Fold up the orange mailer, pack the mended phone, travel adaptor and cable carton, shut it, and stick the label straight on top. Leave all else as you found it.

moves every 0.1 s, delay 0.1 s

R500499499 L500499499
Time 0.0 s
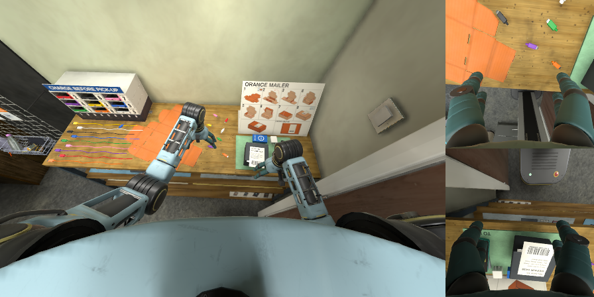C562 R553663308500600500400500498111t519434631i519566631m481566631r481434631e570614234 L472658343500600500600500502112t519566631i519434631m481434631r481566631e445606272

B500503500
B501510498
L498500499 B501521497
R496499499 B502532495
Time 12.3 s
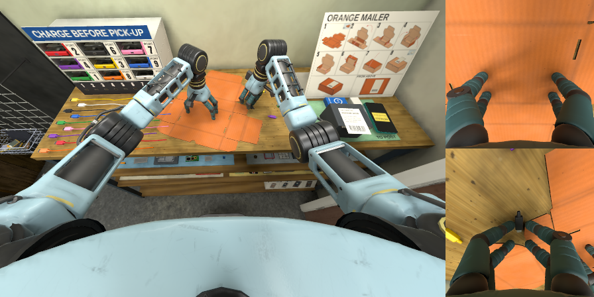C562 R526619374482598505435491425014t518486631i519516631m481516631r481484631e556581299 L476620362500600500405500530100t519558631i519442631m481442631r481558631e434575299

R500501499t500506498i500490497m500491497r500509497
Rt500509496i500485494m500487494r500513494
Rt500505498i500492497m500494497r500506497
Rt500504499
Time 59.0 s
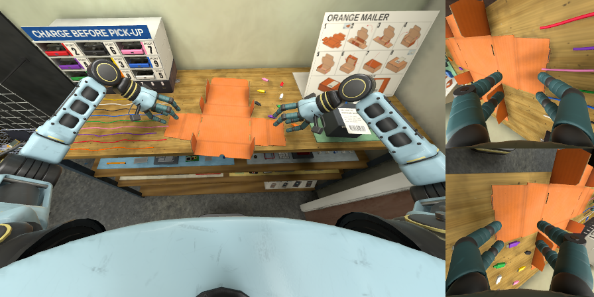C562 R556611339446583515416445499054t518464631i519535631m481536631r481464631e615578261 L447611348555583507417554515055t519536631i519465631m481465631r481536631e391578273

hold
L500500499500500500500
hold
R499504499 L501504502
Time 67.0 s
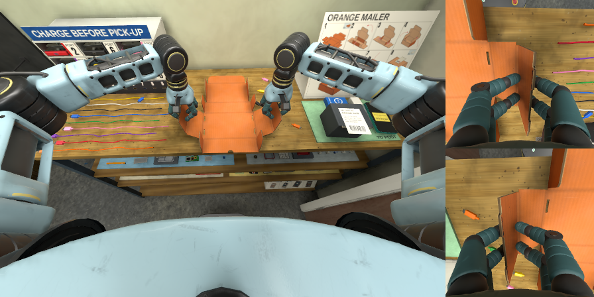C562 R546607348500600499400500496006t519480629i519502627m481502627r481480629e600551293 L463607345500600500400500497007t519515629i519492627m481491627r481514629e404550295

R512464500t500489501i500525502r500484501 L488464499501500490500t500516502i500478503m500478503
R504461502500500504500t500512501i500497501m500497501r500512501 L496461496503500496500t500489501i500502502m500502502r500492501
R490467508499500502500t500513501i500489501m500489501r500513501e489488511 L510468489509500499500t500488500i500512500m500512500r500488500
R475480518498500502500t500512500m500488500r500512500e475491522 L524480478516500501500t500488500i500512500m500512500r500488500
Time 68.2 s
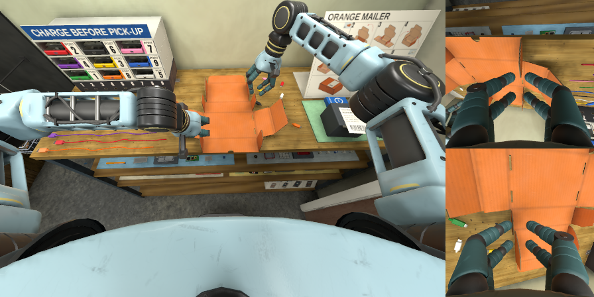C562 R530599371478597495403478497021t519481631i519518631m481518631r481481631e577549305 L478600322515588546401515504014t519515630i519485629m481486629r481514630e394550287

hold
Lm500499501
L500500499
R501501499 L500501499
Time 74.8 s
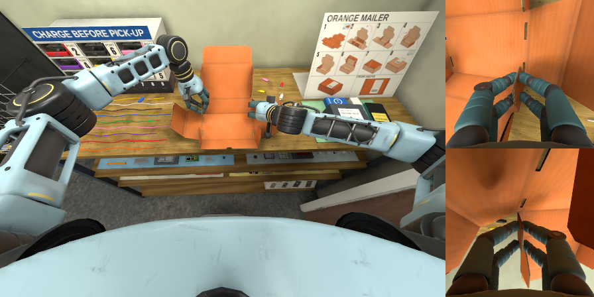C562 R532611358475559577403487479000t519493630i519509631m481509631r481492631e611563280 L477611358525596493403525495000t519504630i519492631m481492631r481505630e417556301

Rt500483500i500517500m500517500r500483499
Rt500483500i500514500m500514500r500484500
Rt500489500i500510500m500510500r500488500
Ri500503500m500503500r500495500
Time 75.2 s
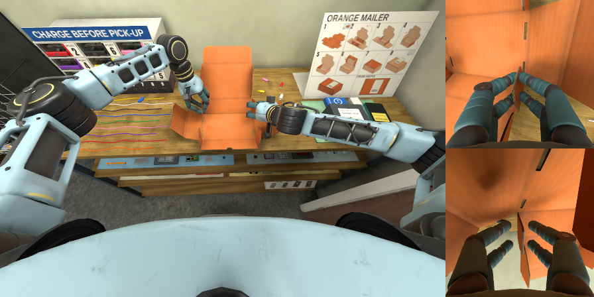C562 R532611358475559577403487479029t519477631i519523631m481522631r481479631e611563280 L477611358525596493403525496000t519504630i519492631m481492631r481505630e417555300

hold
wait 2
R500498498 L500501498503500500500t500482489i500532478m500530479
R500492492 L499503493512500500500
R500485485t500504500i500495500m500495500r500505500 L499506488523500500500
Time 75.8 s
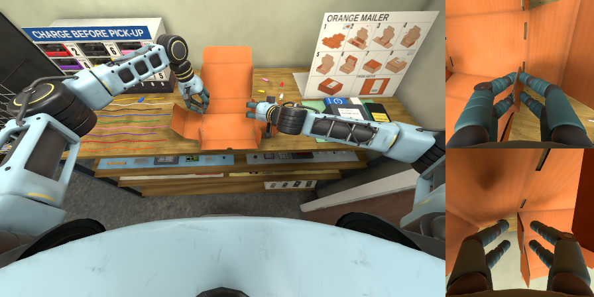C562 R532611358475559577403487479032t519476631i519524631m481524631r481476631e611563280 L477611358525597493403525496000t519504630i519492631m481492631r481505630e417555300

R500478478499499501500 L499507483531500500500e457501479
R499474474496498502500t500504500m500495500r500505500 L499509482534500500500e459501477
R499473472488496507500t500504500i500495500m500495500r500505500 L500511482534500500500
R498473471481492512500t500504500m500495500r500505500 L501512484532501500500
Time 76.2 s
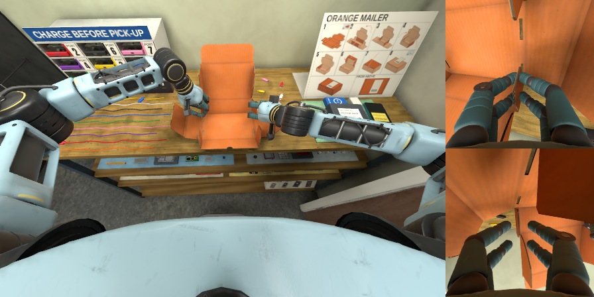C561 R532605353474559576404485478024t519480631i519520631m481520631r481480631e614560277 L477613355524595522403524503000t519505630i519492631m481492631r481505630e404555295

R495474470475490516500t500504500i500496500m500495500r500505500 L502509488523501499500
R491475469473489518500t500504500i500495500m500495500r500505500 L501506492
R488477468472489519500t500504500m500495500r500505500
R487480468472488519500t500504500i500496500m500495500r500505500 L500503498
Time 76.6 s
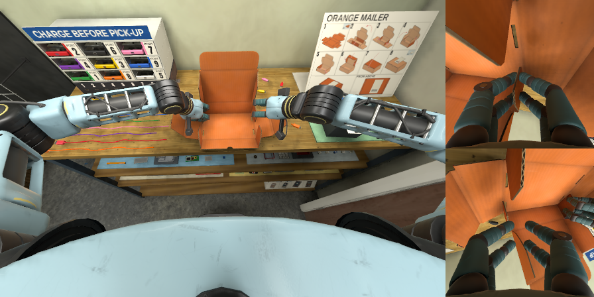C562 R530597342458571557409466476014t519485631i519515631m481514631r481486631e619553271 L477615352524584549403522511000t519505630i519492631m481492631r481505630e397557289

R488489467472488519500t500504500i500495500m500495500r500505500
R491499468473488519500t500504500m500495500r500505500 Lt500482490m500531478r500471481
R494509474476490517500t500504500i500495500m500495500r500505500
R498514482481492514500t500504500i500495500m500496500r500505500
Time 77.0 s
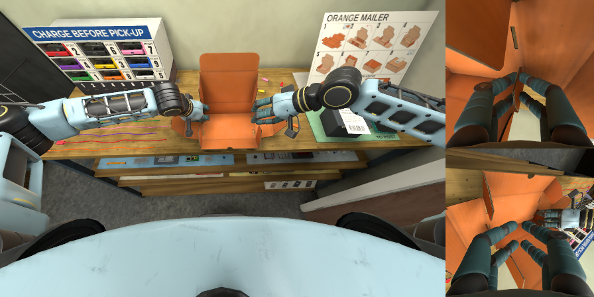C562 R526593331437573526422440480004t519490631i519510631m481508631r481491631e620551268 L477615351524583550403522511000t519505630i519492631m481492631r481505630e397558289

R499511490488495509500t500504500i500495500
Rt500504500
Rt500505498i500492496m500490495r500510495
Rt500503499i500494497m500492497r500508497
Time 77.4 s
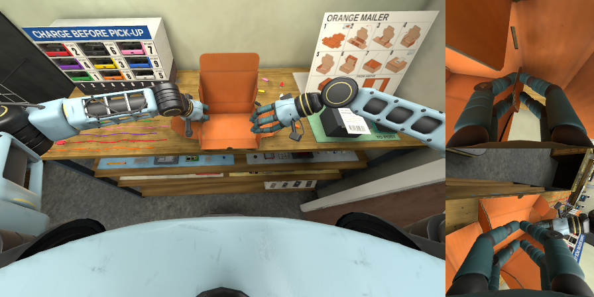C562 R525597326427568509432428486000t519493631i519507632m481507632r481493632e620553267 L477615351524583550403522511000t519505630i519492631m481492631r481505630e397558289

R500500499499500500500
Rt500503499
Rm500493497r500506497
Rt500503499
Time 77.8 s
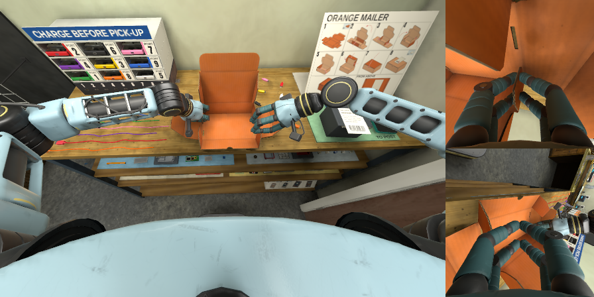C562 R526597326427567509432428487000t519493631i519506631m481506632r481494632e620554267 L477615351524583550403522511000t519505630i519492631m481492631r481505630e397558289

R501504500 L500502499500500500500
R504512502t500502499m500494497 L500502498501500500500
R505516504500499500500i500495498 L500503498502500500500
R504514506r500506497 L500503498502500500500
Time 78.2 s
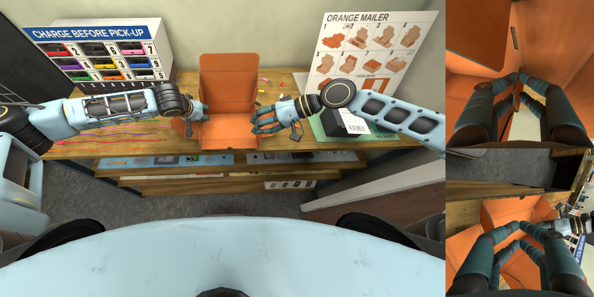C562 R526599326427567508432428487000t519493631i519506631m481506632r481494632e620554267 L477615351524583550403522511000t519505630i519492631m481492631r481505630e397558289

R501509511 L500503498502500500500
R498504518 L500503498502500500500t500482491m500532477
R497503524e491502518 L500503498502500500500
R497504527m500495497r500505497
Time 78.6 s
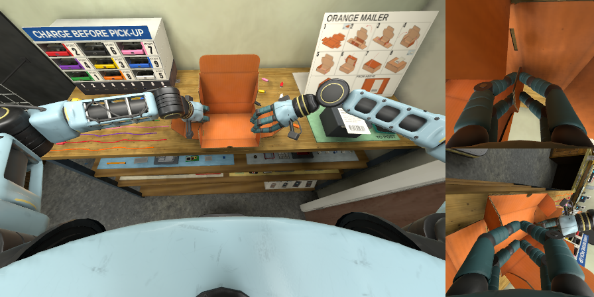C561 R527602330427567507432428486000t519495630i519507631m481506631r481494631e619556270 L477615351524581553403521511000t519505630i519492631m481492630r481505630e396558289

R498507528i500495497
R498510527t500498500
R498513525r500505498
R497516523
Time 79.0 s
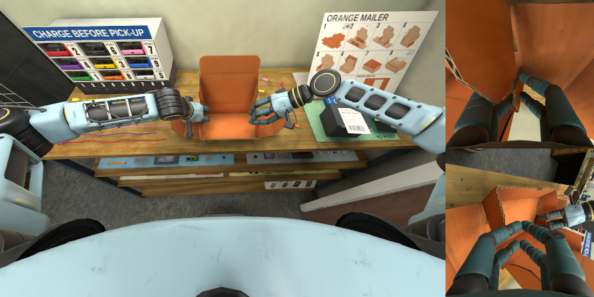C561 R526603340427568507432428487000t519497629i519509631m481506631r481494631e615556276 L477615351524581554403521512000t519505630i519492631m481492631r481505630e396559289

R498518518i500494498m500496498
R498519510t500497501r500504498
R499517503t500500499i500489495m500490495r500510495 Lt500490495i500517491m500518490r500485492
Rt500508495i500477487m500478487r500522487 Lt500501500i500500501m500501500r500500499
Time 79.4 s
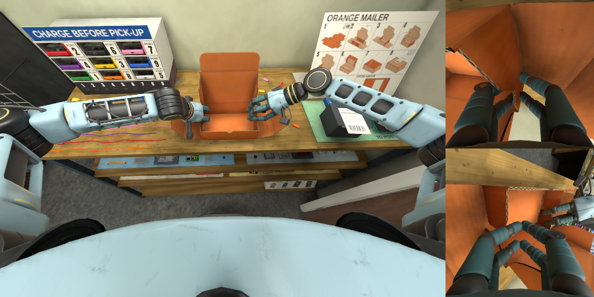C562 R526607346427568508432428486000t518497628i519509631m481507631r481494631e612559281 L477615351524581554403521512000t519505630i519492631m481492631r481505630e396559289

Rt501514491i500467478m500468478r500531478 Lt500502500i500498500m500498500r500502500
Ri500467478r500530479 Lt500504500i500496500m500496500r500504500
Rr500529480 Lt500506500i500495499m500495499r500506500
Rm500467478 Lt500507500i500495499m500495499r500507500
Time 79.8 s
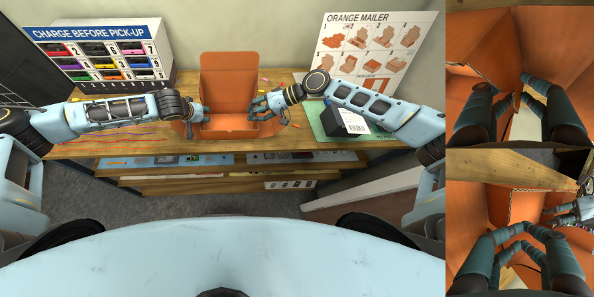C561 R526608346427568508432428486000t518500626i519508631m481507631r481497629e611559281 L477616351524581553403521512004t519509630i519489631m481489631r481509631e396559289

Rt501513493i500466478 Li500498500m500498500r500505500
Lt500503501
Rm500466478r500529480 L500493496t500515501i500489501m500488501r500512501
L500481489t500518500i500488500r500512500
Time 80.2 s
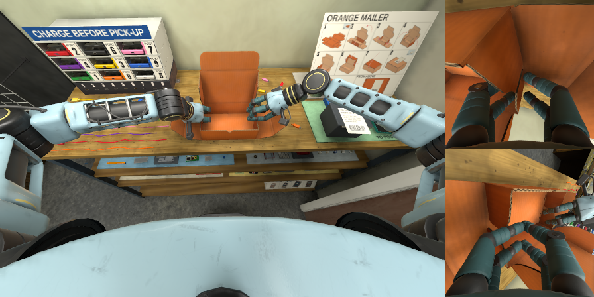C561 R526608346427568508432429486000t518500627i519509631m481507631r481498629e611559281 L477616351524581553403521512012t519514630i519485631m481485631r481515631e396559289

L499467481t500518500r500510500
Rm500465477 L499456476t500506500
L491453478499501498500t500498501i500498500e483477487
L476456487496502495500t500495500
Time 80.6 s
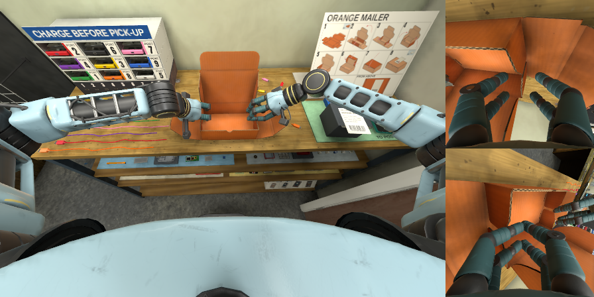C562 R526608346427568508432428486000t518500627i519509631m481507632r481498630e611559281 L477605345524581553403521511041t519531631i519474631m481474631r481526631e394555287

L461462497492503491500
L451469506489505487500t500498500
L446478510487506484500
L443489510486506482500
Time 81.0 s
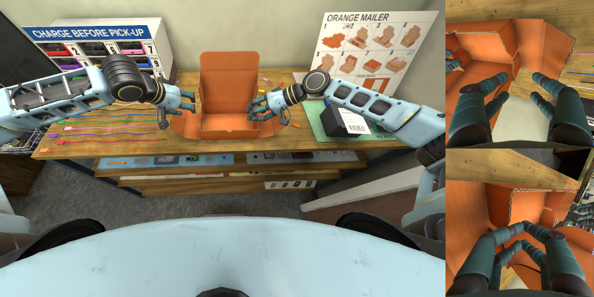C561 R526608346427568508432428486000t518500627i519509631m481507632r481498630e611559281 L465593344535582545406532513037t519527631i519474631m481474631r481526631e384549277

L441502507485506481500
L442515504485506481500
L452530502485506481500
L469544502486506481500
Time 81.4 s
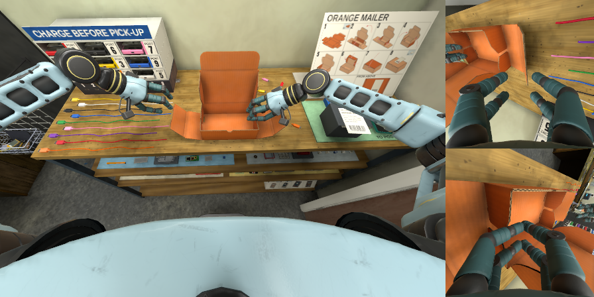C561 R526608346427568508432428486000t518500627i519509631m481507632r481498630e612559281 L446594345555579527417554511037t519526631i519474631m481474631r481526631e378550265

L488550501487505483500
L503547501489505486500
L509535500492503491500e510514515
hold
